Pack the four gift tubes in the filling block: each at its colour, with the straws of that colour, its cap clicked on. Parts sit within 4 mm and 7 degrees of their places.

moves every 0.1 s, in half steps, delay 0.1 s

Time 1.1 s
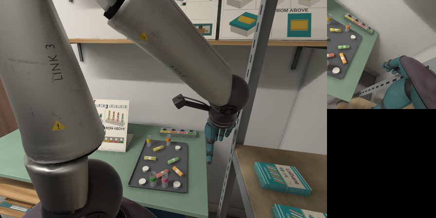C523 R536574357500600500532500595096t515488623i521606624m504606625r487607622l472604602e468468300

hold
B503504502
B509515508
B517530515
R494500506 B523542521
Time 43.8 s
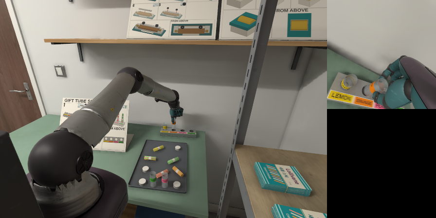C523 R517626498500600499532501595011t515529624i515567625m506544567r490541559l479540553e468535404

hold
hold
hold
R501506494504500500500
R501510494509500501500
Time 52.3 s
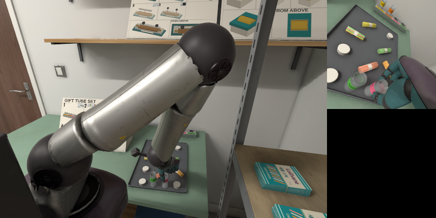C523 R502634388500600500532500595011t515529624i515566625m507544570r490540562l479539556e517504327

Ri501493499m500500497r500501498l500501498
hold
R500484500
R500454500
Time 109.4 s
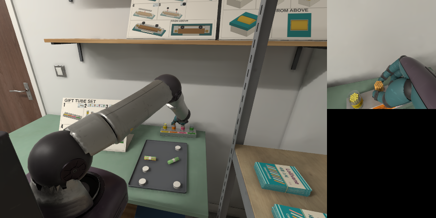C523 R518628498453578542564498576010t516529625i516566626m506544568r490541560l479540554e502537387

Rt500492499i500507499m500499503l500500502
Rt499496500i499503500m500499504r500500502l500500502
Rt499499500m500500504r500500502l500500502
Rt499501500r500500502
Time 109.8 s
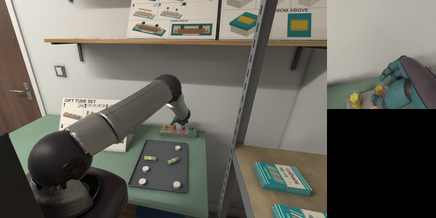C523 R518628498453578542564498576019t515523625i515571626m506543572r490541563l478540557e502537387

Rr500500502l500500502
Rm500500501r500500502
hold
R499496497r500499501l501499501
R499494497r500499501
R499480495
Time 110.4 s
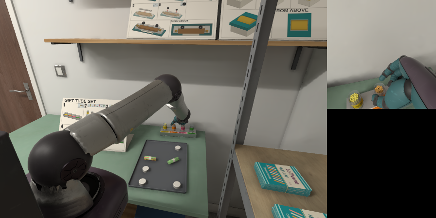C523 R518628498453578542565498576018t515524625i515571626m506543574r490540566l479539559e502537387

R499456490
R501448463498486499500
R504460420497466498500
R505486386495446497500
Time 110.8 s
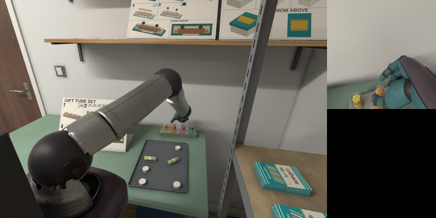C523 R518621493451578538559498581018t515524625i515571626m506543574r490540566l479539559e503530384

R505508375495436497500
R503522378493430496500
R502530384493428496500
R502530389494428494500e521528489
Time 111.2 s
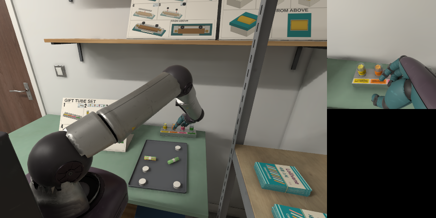C523 R518624472443581515525500597018t515524625i515571626m506543574r490540566l479539559e510529376

R502528389494428494500
R500528388495430492500
R499530385495430492500
R500532383497430493500
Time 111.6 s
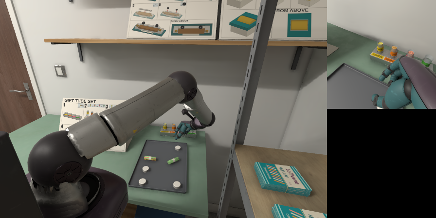C523 R519629453446583490485503599018t515524625i515571626m506543574r490540566l479539559e513533374

R499534382497434493500
R500536392498444496500
R498536410498460496500
R497530440498474499500
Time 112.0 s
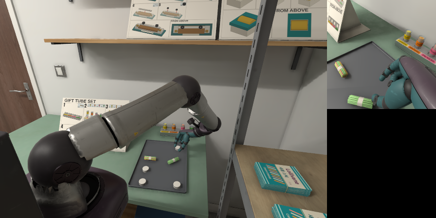C523 R519636432456585471452505588018t515524625i515571626m506543574r490540566l479539559e515535372

R496518467
hold
hold
hold
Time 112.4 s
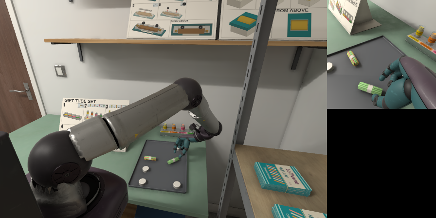C523 R519637430457585469449505586018t515524625i515571626m506543574r490540566l479539559e516536372

R498512499
R497526501501500498500
R496538500
R496538500
R497534498
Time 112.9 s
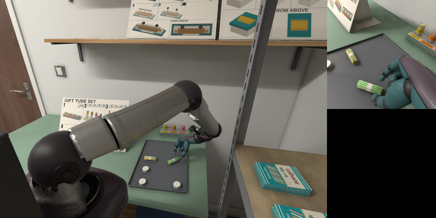C523 R519642430457585469449505586018t515524625i515571626m506543574r490540566l479539559e516540373

R498524499
R498516499
hold
hold
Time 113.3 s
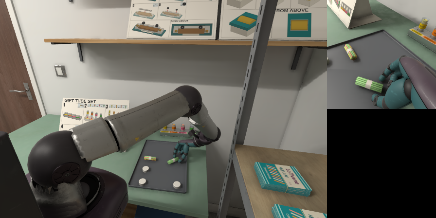C523 R519645430457585470449505586017t515524625i515570626m506543574r490540566l479539559e517543373

hold
Rt500506500i499495500
hold
Rt500506500i499495500
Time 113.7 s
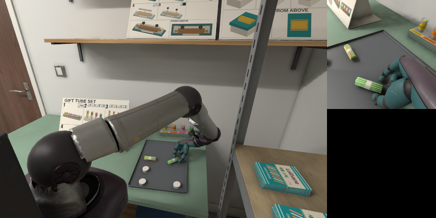C523 R518645431457585470449504586011t515529625i515567626m506543574r490540566l479539559e517543373

Rt500505500i500493500
Rt500505500
Rt500505500i500492500
Rt500503499i500494498
